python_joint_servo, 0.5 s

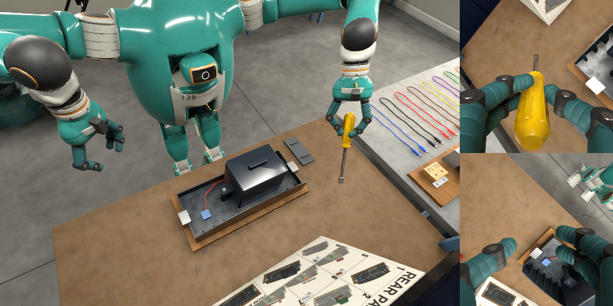R joints 111 96 -84 122 115 -93 -85, 337 -316 295, 0 0 -100, -70 72 0, 40, tips 0 -29 145, 12 28 147, -12 28 146. L joints 92 83 -71 113 -96 68 -86, 521 267 274, 51 -9 -85, -68 -65 -34, 12, tips 0 15 144, 12 -11 144, -12 -18 146. Torso joints 486. Base. Camera 704 -227 742, -46 31 -83, 47 88 6
right.servo_j([1.942, 1.678, -1.460, 2.124, 2.011, -1.630, -1.487])
right.gripper.move(0.040)
right.move_thumb(0.000, -0.029, 0.145)
right.move_index(0.012, 0.028, 0.147)
right.move_middle(-0.012, 0.028, 0.146)
left.servo_j([1.612, 1.451, -1.232, 1.975, -1.676, 1.193, -1.494])
left.gripper.move(0.012)
left.move_thumb(0.000, 0.015, 0.144)
left.move_index(0.012, -0.011, 0.144)
left.move_middle(-0.012, -0.018, 0.146)
torso.move(0.486)
base.move(0.000, 0.000, 0.000)

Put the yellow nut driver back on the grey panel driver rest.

left.servo_j([1.256, 1.649, -1.236, 2.122, -2.150, 0.621, -1.087])
left.gripper.move(0.000)
left.move_thumb(0.000, -0.005, 0.134)
left.move_index(0.012, 0.000, 0.139)
left.move_middle(-0.012, 0.004, 0.137)
